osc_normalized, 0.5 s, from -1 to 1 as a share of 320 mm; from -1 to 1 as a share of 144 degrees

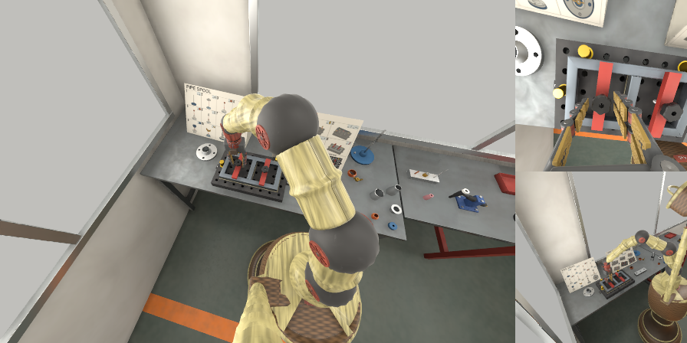R 532 337 111, 0 0 -100, -1 -100 0, 52. Base. Camera 43 201 890, 49 3 -87, 7 -100 0

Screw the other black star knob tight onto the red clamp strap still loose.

[0.000, -0.001, -0.002, 0.000, 0.000, 0.093, 0.91, 0.000, 0.000, 0.000]
